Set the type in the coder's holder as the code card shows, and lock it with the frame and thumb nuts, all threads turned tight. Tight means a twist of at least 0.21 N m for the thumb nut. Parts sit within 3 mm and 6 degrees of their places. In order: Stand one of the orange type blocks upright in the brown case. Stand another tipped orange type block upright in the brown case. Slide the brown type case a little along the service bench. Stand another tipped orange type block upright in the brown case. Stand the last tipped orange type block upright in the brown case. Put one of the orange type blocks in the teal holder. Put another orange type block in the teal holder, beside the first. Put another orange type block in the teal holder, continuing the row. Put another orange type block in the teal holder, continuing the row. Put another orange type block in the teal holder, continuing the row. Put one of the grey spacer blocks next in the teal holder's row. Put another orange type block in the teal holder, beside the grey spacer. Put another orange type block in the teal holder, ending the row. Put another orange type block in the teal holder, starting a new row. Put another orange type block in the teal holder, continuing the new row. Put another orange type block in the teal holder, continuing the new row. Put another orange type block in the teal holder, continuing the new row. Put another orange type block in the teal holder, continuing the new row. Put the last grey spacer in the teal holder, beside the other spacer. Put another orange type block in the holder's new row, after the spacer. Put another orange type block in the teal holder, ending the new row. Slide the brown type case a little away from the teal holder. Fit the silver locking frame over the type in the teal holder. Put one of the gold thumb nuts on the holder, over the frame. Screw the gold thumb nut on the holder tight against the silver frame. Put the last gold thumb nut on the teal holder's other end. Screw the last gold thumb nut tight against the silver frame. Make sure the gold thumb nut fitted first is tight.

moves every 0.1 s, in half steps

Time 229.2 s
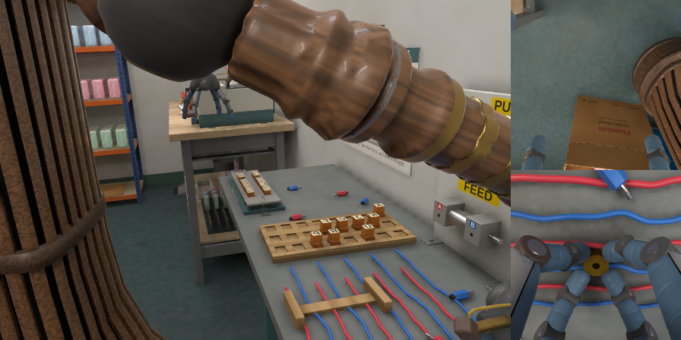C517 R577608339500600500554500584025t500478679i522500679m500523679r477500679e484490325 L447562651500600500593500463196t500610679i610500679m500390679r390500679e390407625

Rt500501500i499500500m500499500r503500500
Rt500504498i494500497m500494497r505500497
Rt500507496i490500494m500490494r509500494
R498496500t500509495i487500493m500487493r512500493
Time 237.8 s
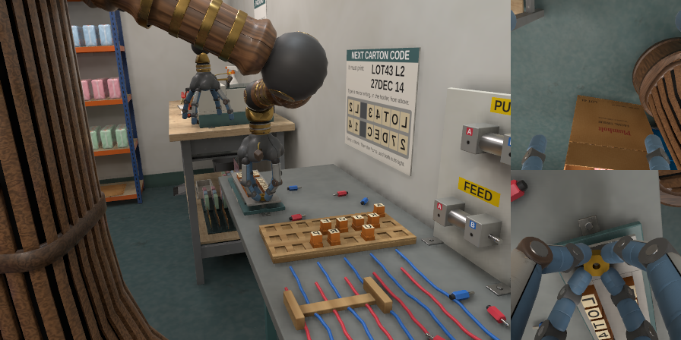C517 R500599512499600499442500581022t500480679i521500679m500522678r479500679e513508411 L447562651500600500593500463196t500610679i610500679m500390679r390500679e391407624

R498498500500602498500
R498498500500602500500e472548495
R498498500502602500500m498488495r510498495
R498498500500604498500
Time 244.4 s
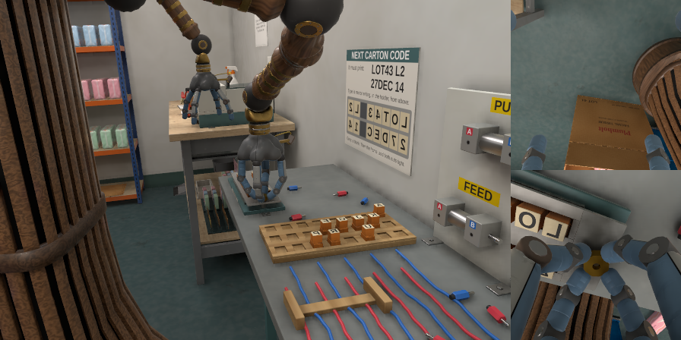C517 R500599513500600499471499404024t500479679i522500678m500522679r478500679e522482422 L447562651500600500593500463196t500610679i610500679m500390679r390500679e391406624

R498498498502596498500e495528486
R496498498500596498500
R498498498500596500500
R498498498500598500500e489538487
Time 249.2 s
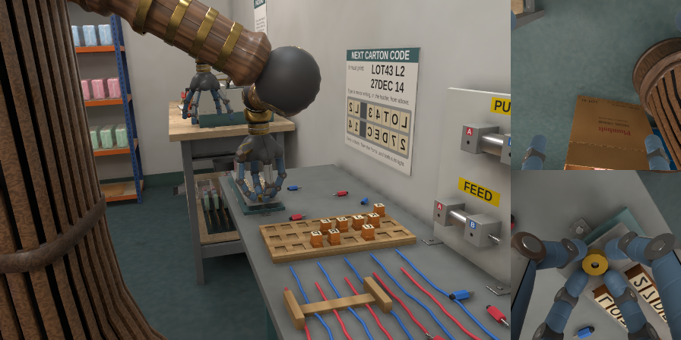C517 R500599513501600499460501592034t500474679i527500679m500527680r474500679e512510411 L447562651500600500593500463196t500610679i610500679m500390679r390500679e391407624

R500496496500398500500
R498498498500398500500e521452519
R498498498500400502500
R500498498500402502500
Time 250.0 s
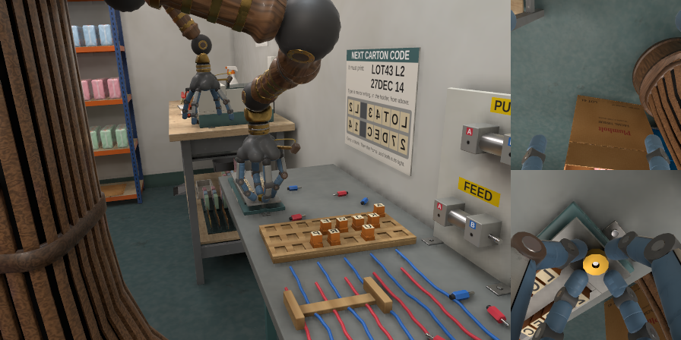C517 R500599513500600500407500464034t500474679i527500679m500527680r474500679e520491418 L447562651500600500593500463196t500610679i610500679m500390679r390500679e391407624

R500498498500404500500
R498500498500404500500t500504500i497500500m500496500r503500500
R498500498500402502500t500506500i495500500m500493500r505500500e507468520
R498498498500402502500t500506500i495500500m500493499r506500500
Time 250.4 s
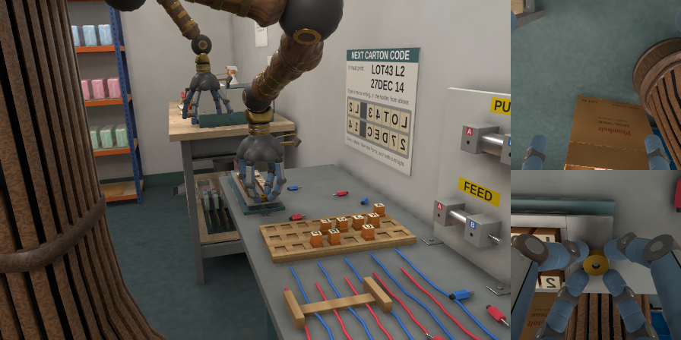C517 R500599513500600500456500410028t500477679i525500679m500524680r476500679e522483422 L447562651500600500593500463196t500610679i610500679m500390679r390500679e391407624

R498496498500430500500t500506500i494500500m500496499r506500500
R498496498500470500500t500501500i494500500m500499499r506500500
Rt500503498i497500498m501495498r504500498
Rt500506496i493499495m501490495r508501495
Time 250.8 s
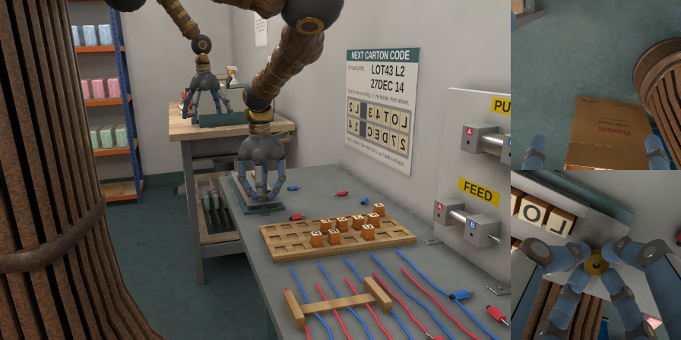C517 R500599513500600499488499401024t500479680i522501680m499523680r479499681e522480423 L447562651500600500593500463196t500610679i610500679m500390679r390500679e391407624

Rt500510495i489499493m501486493r512501492
R498498498500526500500t500510495i487500493m500486493r513501493e498506500
R498498498502566500500
R498498498502592498500e495528488
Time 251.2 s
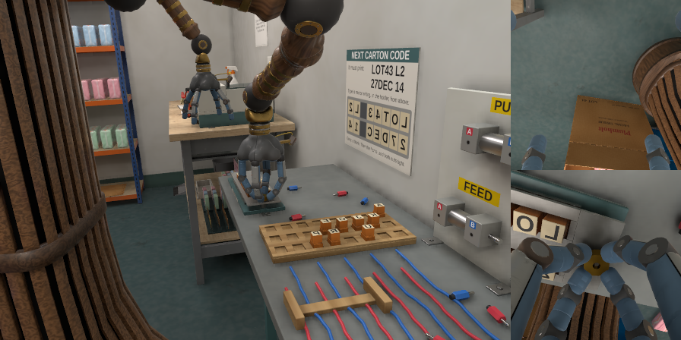C517 R500599513500600500464500407022t500480679i521500679m500521679r480500679e522482422 L447562651500600500593500463196t500610679i610500679m500390679r390500679e391406624

R498496498500598498500
R498498498500596500500
R498498498500596500500e491534488
R498496498500598498500
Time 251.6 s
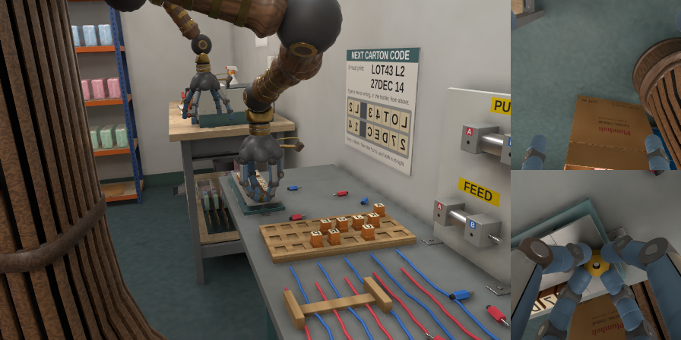C517 R500599513500600500410500456022t500480679i521500679m500521679r479500679e520490418 L447562651500600500593500463196t500610679i610500679m500390679r390500679e391406624

R498498498500598498500
R498496498500596498500e487538489
R498496498500596498500
R498498498500598498500e484540491
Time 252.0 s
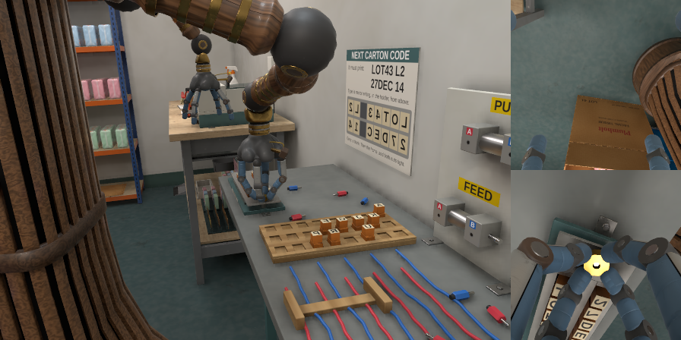C517 R500599513501600499404501529022t500480679i521500679m500521679r479500679e517499415 L447562651500600500593500463196t500610679i610500679m500390679r390500679e391406624

R496496498500600500500
R496496498500602500500
R498498498500602498500e476544493
R498496500500600498500
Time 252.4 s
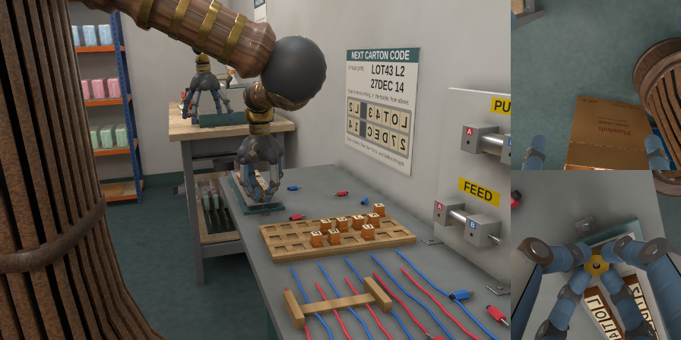C517 R500599512500600499452501588022t500480679i521500679m500521679r480500679e512509411 L447562651500600500593500463196t500610679i610500679m500390679r390500679e391406624

R496496500500600498500
R498496498500602498500m498487494e470548496
R498496498500604498500
R498496500500604498500e464548500
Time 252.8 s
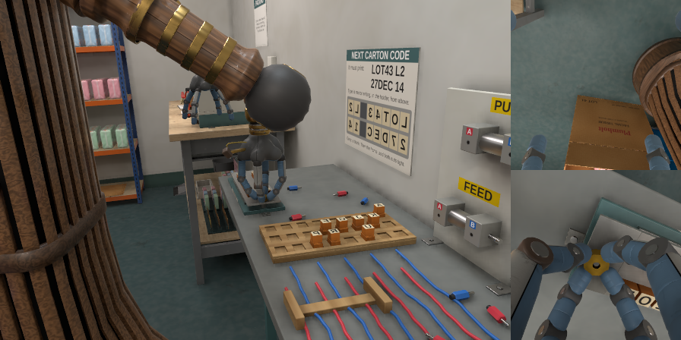C517 R500599512500600499528501596022t500480679i521500679m500521679r479500679e505520409 L447562651500600500593500463196t500610679i610500679m500390679r390500679e391407624

R498496500500604498500
R498496498500606498500e458550504
R498496498500608498500
R498496498500610498500e452550508
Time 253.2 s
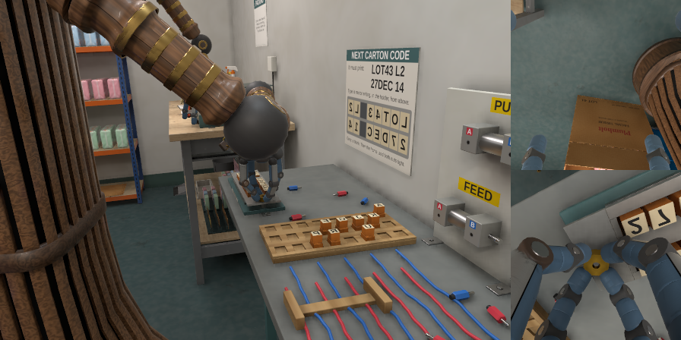C517 R500599513499600499589501545022t500480679i521500679m499521679r479500679e495532409 L447562651500600500593500463196t500610679i610500679m500390679r390500679e391407624

R498496498500610498500
R498496498500610498500e449546513
R498496498500610498500
R498496498500610496500e447540519
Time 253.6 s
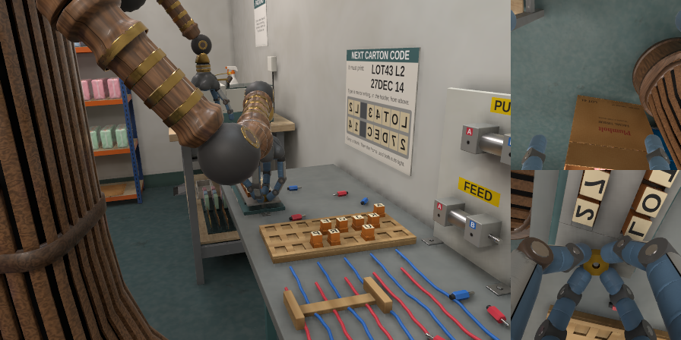C517 R500599513499600499593501462022t500480679i521500679m499521679r479500679e483543411 L447562651500600500593500463196t500610679i610500679m500390679r390500679e391407624

R498496498500610496500
R498496498500610498500e449532523
R498496498500594498500t500506497i493500497m499492496r508501496
R498496498500550498500t500501499i499500499m500499499r501500499
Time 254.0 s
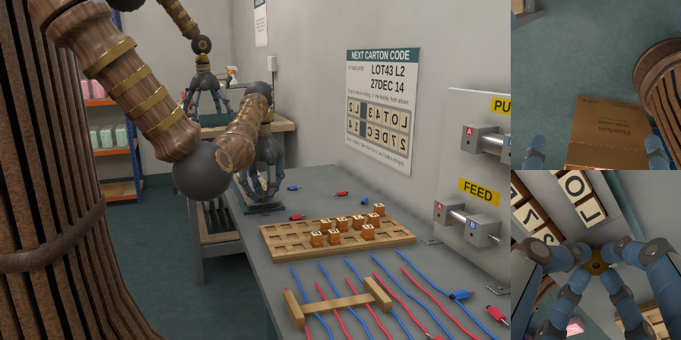C517 R500599513499600500537500407022t500480679i521500679m499521679r479499679e471551415 L447562651500600500593500463196t500610679i610500679m500390679r390500679e391407624

Rt500499500i501500500m500501500r499500500
Rt500499500i501500500m500501500r499500500
R498496498500482498500t500498500i502500500m500502500r498500500
R498498498500438500500t500498500i503500500m500503500r498500500e538478492
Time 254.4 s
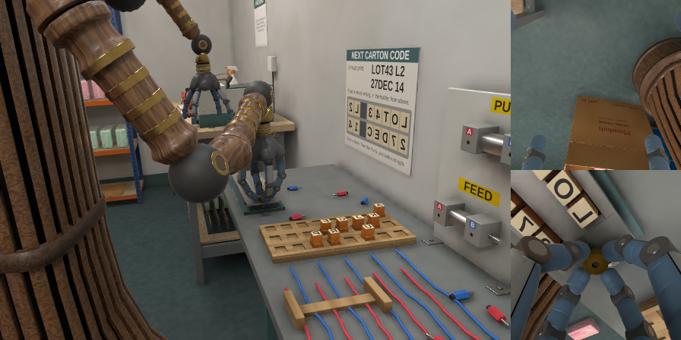C517 R500599513500600500536500407026t500477680i523500679m500523680r477499680e471551415 L447562651500600500593500463196t500610679i610500679m500390679r390500679e391407624

R498498500500402500500t500495499i505500499m500505499r496500499
R498498498500390502500t500496499i503500499e561458487
R498498498500388502500t500498499i502500500m500502499
R500498498500388502500e563452489
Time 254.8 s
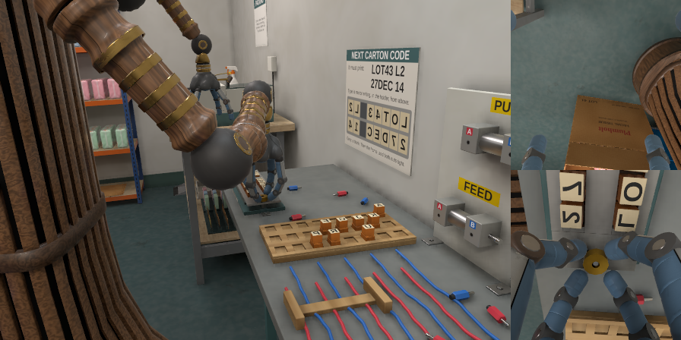C517 R500599513500600499592499461035t500473679i527500678m500527679r474499679e483543411 L447562651500600500593500463196t500610679i610500679m500390679r390500679e391406625

R496498498500390502500
R498498498500390502500e560446495
R498498498500390502500
R500498496500392502500e554442503
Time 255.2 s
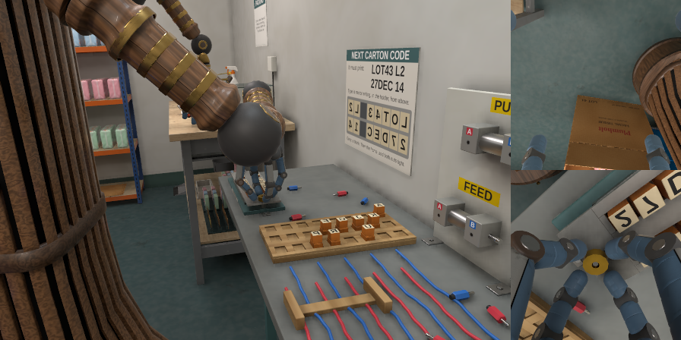C517 R500599513501600499590500544034t500473679i527500679m500527678r473499679e495532409 L447562651500600500593500463196t500610679i610500679m500390679r390500679e391407624

R498498498500394502500
R500496498500394502500
R498498498500394502500e544444510
R498498498500396502500
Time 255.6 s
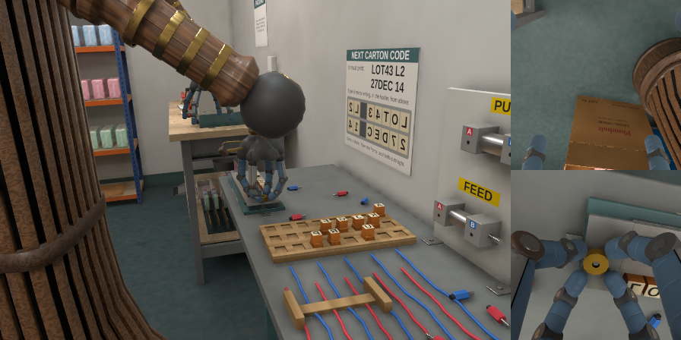C517 R500599513501600499529500596034t500473679i527500679m500527678r473499679e506520409 L447562651500600500593500463196t500610679i610500679m500390679r390500679e391407624

R498498498498398502500
R498498498498400502500e531448518
R498498498500400502500
R498496498500398502500
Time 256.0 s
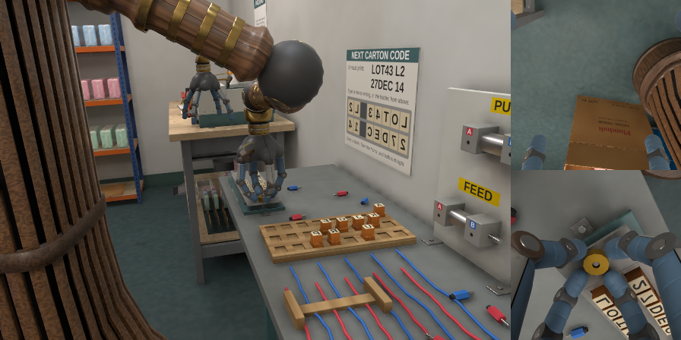C517 R500599513501600499453502588034t500473679i527500679m500527678r473499679e513508412 L447562651500600500593500463196t500610679i610500679m500390679r390500679e391407624

R498496498500398502500e525450517
R498498498500400502500
R498498498500402502500
R498498498500402502500e515456519
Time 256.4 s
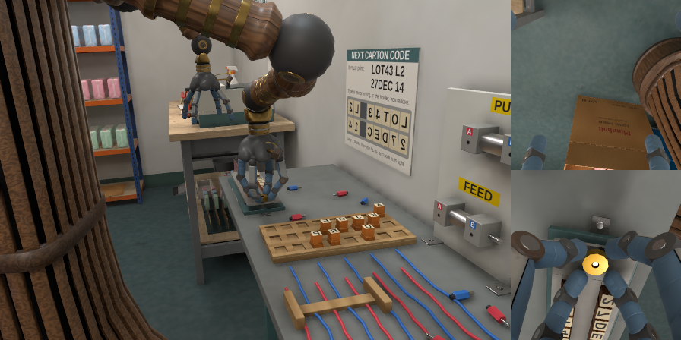C517 R500599513501600499405501530034t500473679i527500679m500527678r473499679e517499415 L447562651500600500593500463196t500610679i610500679m500390679r390500679e391407624

R498498498500402500500
R500498498500404500500
R498498498500404502500e511464519
R498498498502404502500
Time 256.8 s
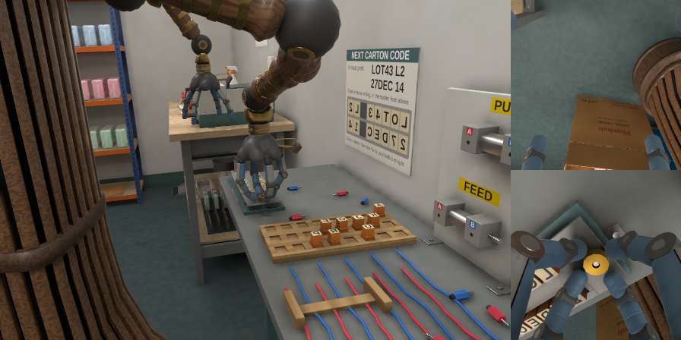C517 R500599513501600499410500457034t500473679i527500679m500527678r473499679e520489419 L447562651500600500593500463196t500610679i610500679m500390679r390500679e391407624

R498498498500404500500e509464520
R500498498500404500500t500505500i495500500m500496500r505501500
R498498498500404502500e505468524
R498498498500410502500t500505500i495500500m500496500r505500500
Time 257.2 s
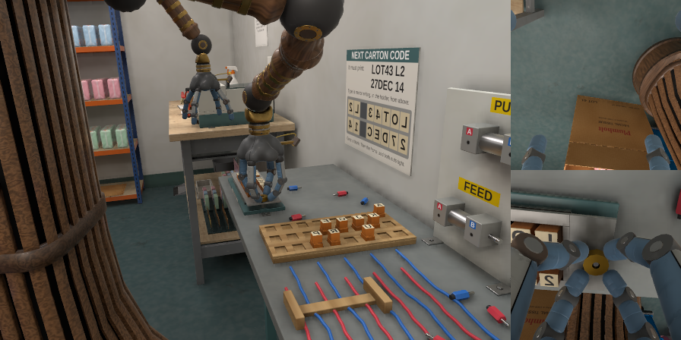C517 R500599513500600500463500407028t500477679i524500679m500525679r476500679e522482422 L447562651500600500593500463196t500610679i610500679m500390679r390500679e391407624

R498498498500444500500t500505500i495500500m500496500r505500500
Rt500502500i498500500m500496500r501500500
Rt500502498i496500497m501497498r505501497
Rt500505497i491500495m501492496r509501495
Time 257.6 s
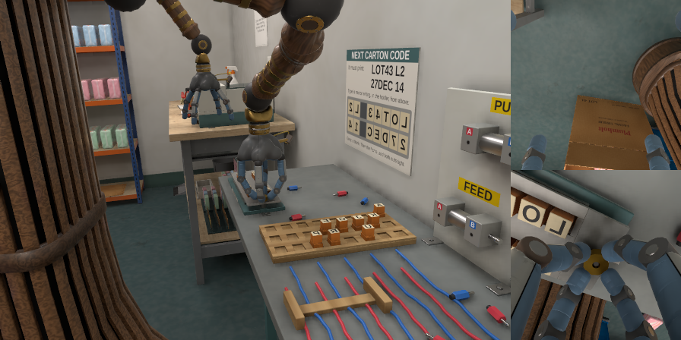C517 R500599513500600499487500401025t500478679i522500679m499522679r478500679e522479424 L447562651500600500593500463196t500610679i610500679m500390679r390500679e391406624

R498500498500506500500
R498498498500540500500i492500496e498510496
R498498498502578500500t500505497m500493496
R498498498500596498500i492501496m498493496r508499496e495530484
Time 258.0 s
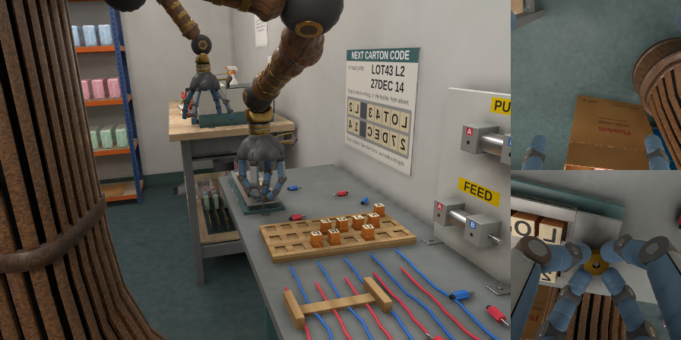C517 R500599513500600500458500409023t500479678i522499678m501522678r479501679e522482422 L447562651500600500593500463196t500610679i610500679m500390679r390500679e391406624

R498498498500598498500t500506497i491502495m498492496r509498495
R498498498500596498500i489502494m498491495r511498494e491534490
R498498498500596500500t500507496
R498498498500598500500e489536487
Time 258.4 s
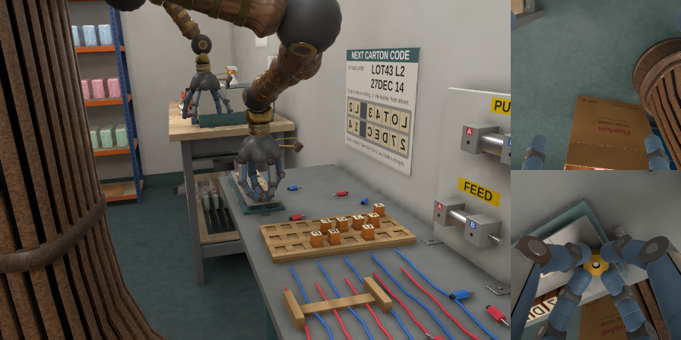C517 R500599513500600499407500462023t500479678i521499678m500521678r479500678e520490418 L447562651500600500593500463196t500610679i610500679m500390679r390500679e391406624

R498498498500598498500
R498498498500596498500i490502495
R498498498500598498500e485542489
R498498498500600498500
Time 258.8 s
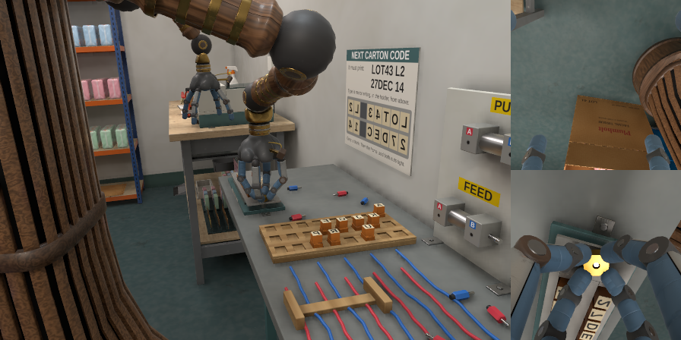C517 R500599512500600499407501536022t500480678i521499678m500522678r479501678e517499414 L447562651500600500593500463196t500610679i610500679m500390679r390500679e391406624

R496498500500600498500e482540493
R498498500500600498500
R498498500500600498500t500506497i490502495m497491496r511498495
R498496498502602498500e474546493
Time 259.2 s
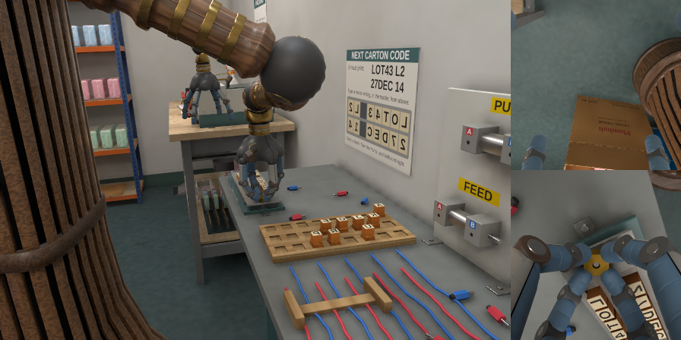C517 R500599513501600499459502591022t500479678i521499678m500521678r479500678e512510412 L447562651500600500593500463196t500610679i610500679m500390679r390500679e391407624

R498496498502602498500
R498498498500602498500
R498498498500604500500e466550500
R498498500500604498500
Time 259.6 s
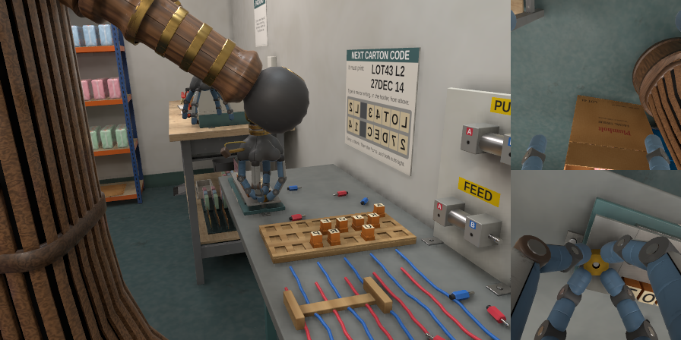C517 R500599513500600499536501593022t500479678i521499678m499521678r479500679e505521409 L447562651500600500593500463196t500610679i610500679m500390679r390500679e391407624

R498498498500604498500
R498498498500606498500e458550504
R498498498500606498500
R498498498500606498500e454546508
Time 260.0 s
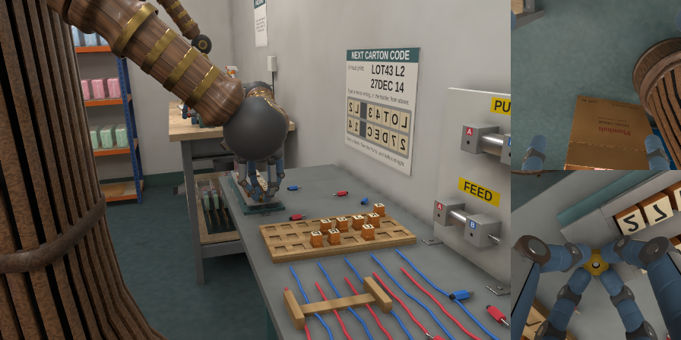C517 R500599513500600499593501538022t500479678i521500678m499521678r479500679e495533409 L447562651500600500593500463196t500610679i610500679m500390679r390500679e391407624

R498498498500608498500
R498498498500610498500e447546513
R498498498500610498500
R498498498500610498500e445540519
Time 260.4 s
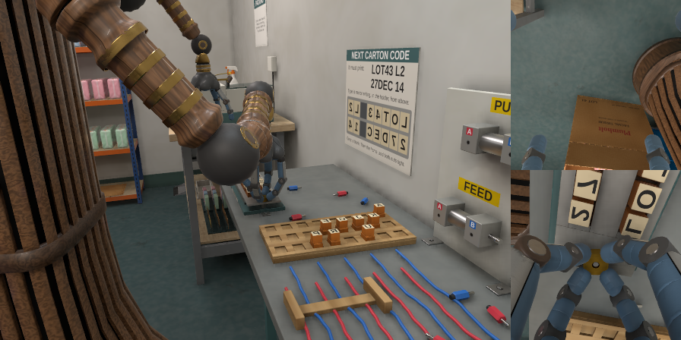C517 R500599513499600499590501456022t500479678i521500678m499521678r479500679e483543411 L447562651500600500593500463196t500610679i610500679m500390679r390500679e391407624

R498498498500610496500
R498498498500610496500m499492496r511498494e449532521
R496498498500580498500t500503498i496501498m500496498r506499497
R498498498500534498500t500500499i501500500m500501500r500501500
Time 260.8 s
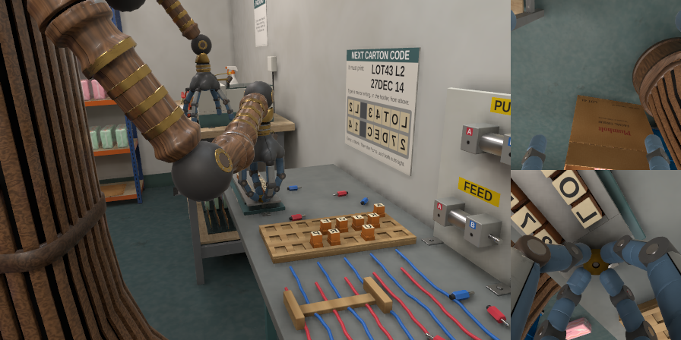C517 R500599513499600500535500406023t500479678i521500678m499521678r479500679e471550414 L446562651500600500593500463196t500610679i610500679m500390679r390500679e391407624

Rt500499500i501500500r499500500
Rt500499500i502500500m500502500r498500500
R498496498500470500500t500498500i502500500m500502500r498500500
R498496500500424500500t500498500i502500500m500503500r498500500e542474492
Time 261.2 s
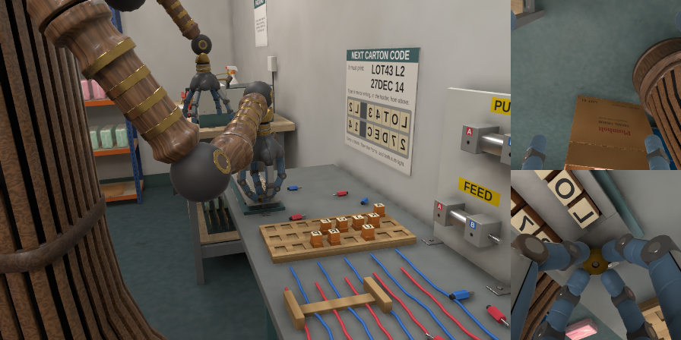C517 R500599513500600500540500408027t500477678i523499678m499523678r476500679e472550414 L447562651500600500593500463196t500610679i610500679m500390679r390500679e391407624

R498498500500396500500t500498500i502500500m500501500
R498500498500390502500t500499500r498500500e563458487
R496498498500390502500t500499500m500501500
R500496496500390502500i501500501r498500500e563450491
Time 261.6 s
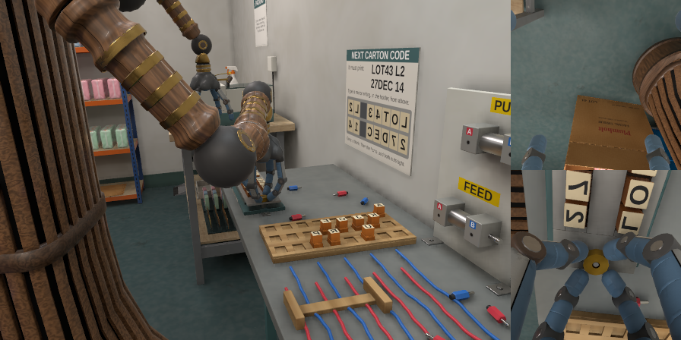C517 R500599513500600499594499467030t500475678i525499678m499524678r474500679e484542411 L447562651500600500593500463196t500610679i610500679m500390679r390500679e391407624

R498498498500390502500t500499501m501502501
R500500498500390502500i501501500e558446497
R498500498500390502500t500503501i496501500m501498501r505500500
R500498498500392502500t500505500i495500500m500496500e552444503
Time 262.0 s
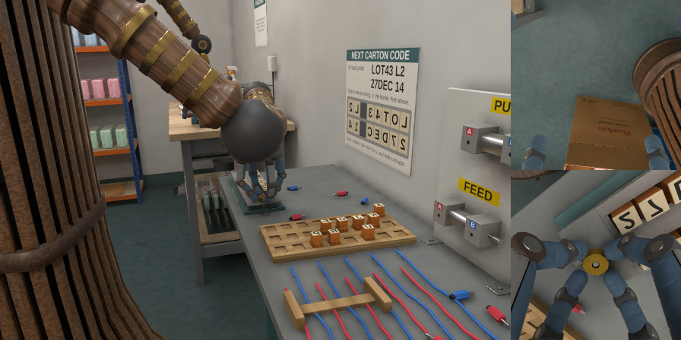C517 R500599513501600499587500549032t500475679i525500679m500526679r474500679e497531409 L447562651500600500593500463196t500610679i610500679m500390679r390500679e391407624

R498498498500410502500t500506500i495500500m500495500r506500500
R500496498500486502500t500506500i494500500m500495500r506500500
R498498498500566502500t500500499i499500499m500498500r502500499e474530505
R498498498502602500500t500504497i494500496m500496497r506500496
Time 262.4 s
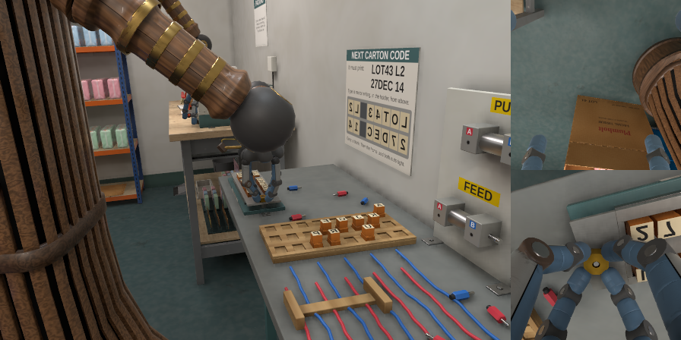C517 R500599512500600499580501561024t500478680i522500680m500522680r478500680e499528409 L447562651500600500593500463196t500610679i610500679m500390679r390500679e391407624

R498498500500610498500t500507496i490500494m499491495r510500494e450552507
R498498498500612498500t500510495i486501493m499488493r513500493
R498498498500612498500t500509496i487501494e447546513
R498498498500610498500r512499494
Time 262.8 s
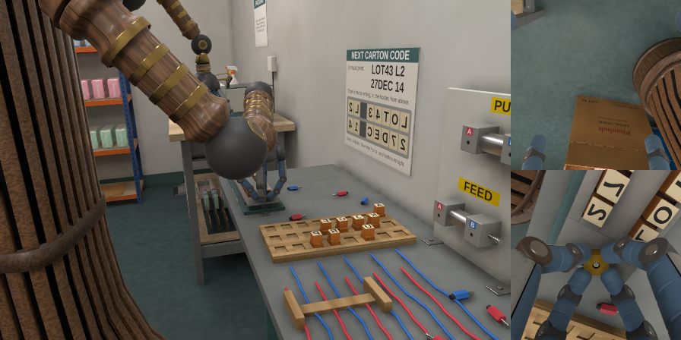C517 R500599513499600499598501480022t500480679i521500679m500521678r479500679e487540410 L447562651500600500593500463196t500610679i610500679m500390679r390500679e391407624

R498498498500610498500i488500494e445540517
R498498498500610496500
R498498498500610496500e449534523
R498498498500588498500
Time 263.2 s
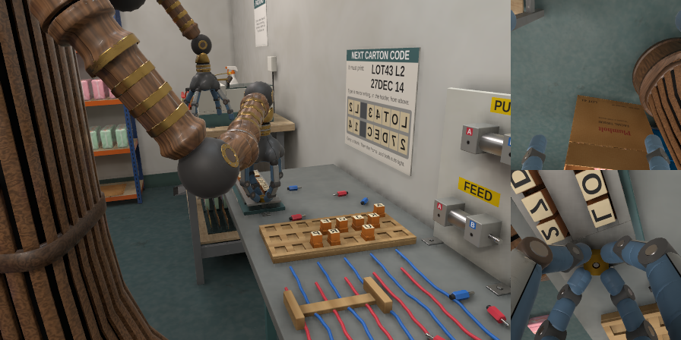C517 R500600513499600500550500413022t500479679i521500679m500521678r479500679e474549414 L447562651500600500593500463196t500610679i610500679m500390679r390500679e391407624

R498498498500544498500
hold
Rt500507497i490501495m500491496r511499495
Rt500506497i491501496m500492497r509499496
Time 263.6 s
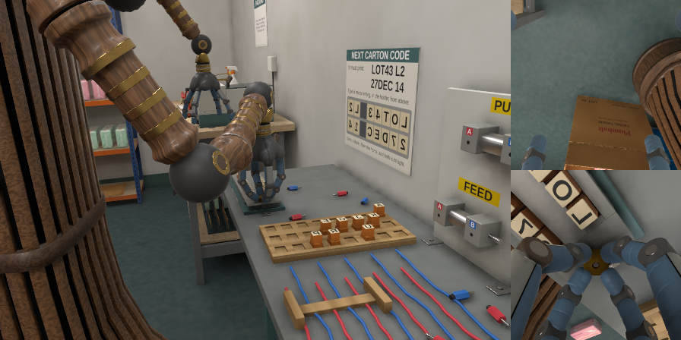C517 R500600513500600500532500405022t500479679i521500679m500521678r479500679e471551415 L447562651500600500593500463196t500610679i610500679m500390679r390500679e391407624

Rt500503498i495500498m500496498r505500498
Rt500501500i499500500m500499500r501500500
Rt500499500i501500500m500501500r499500500
R498498498i501500499m500501499r499500499
Rt500498499i502500499m500502499r498500499
Rt500497499i503500499m500503499r498500499
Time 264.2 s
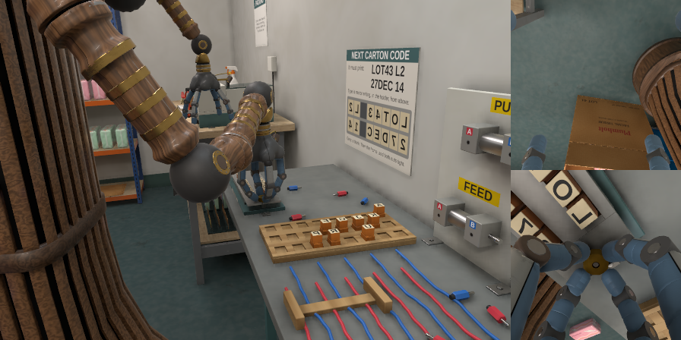C517 R500599513500600500532500405027t500477679i523500679m500524678r477500679e471551415 L447562651500600500593500463196t500610679i610500679m500390679r390500679e391407624

Rt500495500i504500500m500505500r496500500
Rm500503500
Rt500498500m500502501
hold
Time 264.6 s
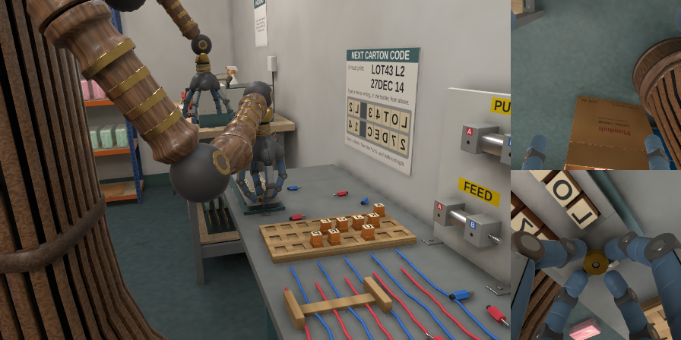C517 R500599513500600500532500405035t500473679i527500679m500527679r473500679e471551415 L447562651500600500593500463196t500610679i610500679m500390679r390500679e391407624

R498488498t500497500i504500500m500504501r496500500
R498468498m500503500
R501458476t500497500
R512466430e492508460
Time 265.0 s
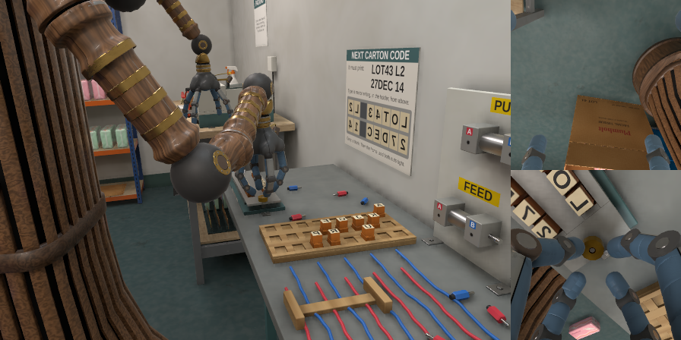C517 R500593509500600500532500405041t500469679i530500679m500530679r470500679e471551414 L447562651500600500593500463196t500610679i610500679m500390679r390500679e391407624

R517480403e469520444
R517492405e454524452
R512500415e462518460
R512502419e480508453
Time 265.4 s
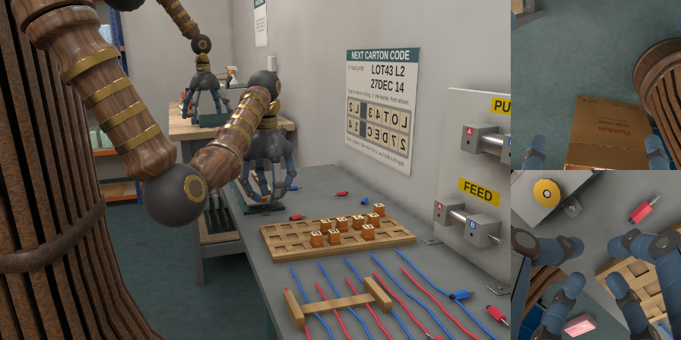C517 R504591489500600501532501405042t500469679i530500679m500530679r469500679e462556402 L446562651500600500593500463196t500610679i610500679m500390679r390500679e391407624

R514500417e491500443
R516500415e493496440
R514500413e489496441
R515500409e487496439
